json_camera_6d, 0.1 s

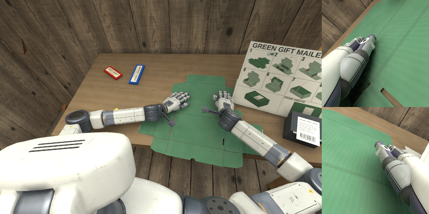R 292 13 896, -3 29 96, 34 -90 28, 30, tips 55 104 74, 27 144 97, 4 153 102, -18 148 95, -31 124 85. L 96 20 951, 32 34 88, -62 78 -8, 30, tips 55 -104 74, 28 -144 96, 7 -154 101, -18 -145 97, -40 -122 86. Base. Camera 1533, -10 -60 -80
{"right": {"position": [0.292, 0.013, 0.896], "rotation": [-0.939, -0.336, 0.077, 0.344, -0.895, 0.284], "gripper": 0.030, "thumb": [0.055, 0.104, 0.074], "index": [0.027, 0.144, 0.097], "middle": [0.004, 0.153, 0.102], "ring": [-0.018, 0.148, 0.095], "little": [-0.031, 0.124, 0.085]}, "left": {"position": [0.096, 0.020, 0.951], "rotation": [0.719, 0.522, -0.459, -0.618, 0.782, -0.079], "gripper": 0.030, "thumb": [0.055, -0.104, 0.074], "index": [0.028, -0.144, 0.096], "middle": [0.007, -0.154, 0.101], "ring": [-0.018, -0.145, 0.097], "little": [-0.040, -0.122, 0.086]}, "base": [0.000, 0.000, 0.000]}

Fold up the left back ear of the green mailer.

{"right": {"position": [0.317, 0.015, 0.894], "rotation": [-0.909, -0.406, 0.094, 0.416, -0.869, 0.267], "gripper": 0.029, "thumb": [0.055, 0.104, 0.074], "index": [0.027, 0.144, 0.097], "middle": [0.005, 0.153, 0.102], "ring": [-0.018, 0.148, 0.094], "little": [-0.059, 0.124, 0.076]}, "left": {"position": [0.082, 0.034, 0.978], "rotation": [0.758, 0.474, -0.448, -0.602, 0.773, -0.201], "gripper": 0.015, "thumb": [0.056, -0.104, 0.074], "index": [0.021, -0.126, 0.112], "middle": [0.000, -0.125, 0.123], "ring": [-0.020, -0.141, 0.101], "little": [-0.040, -0.122, 0.085]}, "base": [0.000, 0.000, 0.000]}
